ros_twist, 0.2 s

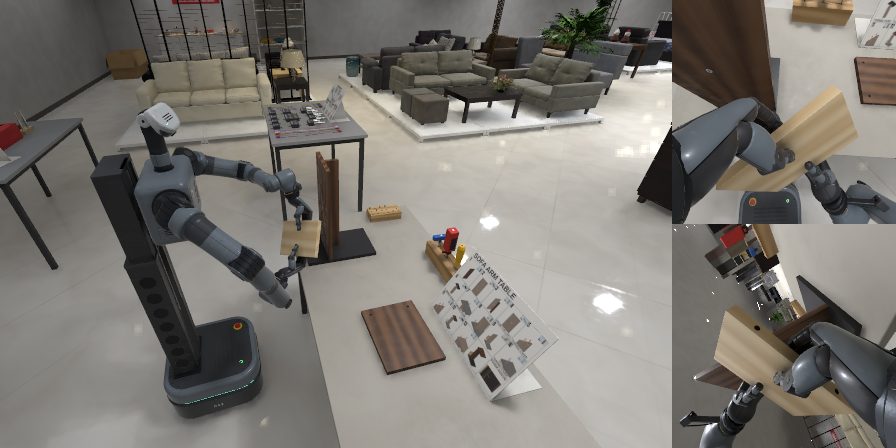R 492 -124 903, 30 55 78, 83 25 -50, 11, tips 18 36 122, 25 64 124, 6 63 124, -14 62 120. L 521 -76 967, -31 -58 -76, -80 -27 53, 11, tips 17 -33 123, 25 -61 125, 6 -61 124, -14 -60 121. Base. Camera 308 -1284 1799, 24 80 -56, 95 -30 -1

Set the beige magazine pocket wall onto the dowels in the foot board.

right_twist: {linear: {x: 0.000, y: 0.001, z: -0.002}, angular: {x: 0.00, y: 0.00, z: 0.00}}
right_gripper: {position: 0.007}
right_thumb: {thumb_x: -0.022, thumb_y: -0.166, thumb_z: 0.086}
right_index: {index_x: 0.008, index_y: 0.101, index_z: 0.041}
right_middle: {middle_x: 0.000, middle_y: 0.051, middle_z: 0.021}
right_ring: {ring_x: -0.004, ring_y: 0.026, ring_z: 0.007}
left_twist: {linear: {x: 0.000, y: 0.000, z: 0.000}, angular: {x: 0.00, y: 0.00, z: 0.00}}
left_gripper: {position: 0.001}
left_thumb: {thumb_x: 0.000, thumb_y: 0.000, thumb_z: 0.000}
left_index: {index_x: 0.000, index_y: 0.000, index_z: 0.000}
left_middle: {middle_x: 0.000, middle_y: 0.000, middle_z: 0.000}
left_ring: {ring_x: 0.000, ring_y: 0.000, ring_z: 0.000}
cmd_vel: {linear: {x: 0.000, y: 0.000}, angular: {z: 0.00}}
